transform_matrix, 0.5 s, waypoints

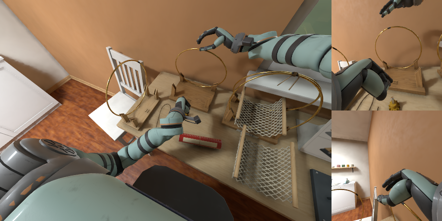R 620 96 1114, -34 83 -44, 71 53 46, 22, tips 13 22 105, 18 56 106, 3 57 105. L 472 77 901, 55 -35 -76, -77 -56 -31, 0, tips 17 -37 68, 15 -39 104, 5 -37 63. Base. Head 24 49. Camera 130 19 1354, 50 27 -82, 40 -91 -6
right matrix: -0.613 0.714 -0.338 0.620 0.159 0.530 0.833 0.096 0.774 0.457 -0.438 1.114; gripper: 0.022; thumb: 0.013 0.022 0.105; index: 0.018 0.056 0.106; middle: 0.003 0.057 0.105
left matrix: 0.312 -0.772 0.553 0.472 -0.754 -0.556 -0.350 0.077 0.578 -0.308 -0.756 0.901; gripper: 0.000; thumb: 0.017 -0.037 0.068; index: 0.015 -0.039 0.104; middle: 0.005 -0.037 0.063
base: 0.000 0.000 0.000
head: 0.416 0.851

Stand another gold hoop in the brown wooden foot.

right matrix: -0.614 0.714 -0.336 0.620 0.168 0.534 0.829 0.110 0.771 0.453 -0.447 1.112; gripper: 0.021; index: 0.018 0.055 0.105
left matrix: 0.304 -0.778 0.550 0.472 -0.757 -0.548 -0.356 0.089 0.578 -0.309 -0.755 0.900; thumb: 0.018 -0.037 0.068; middle: 0.005 -0.036 0.063
base: -0.005 0.111 0.154
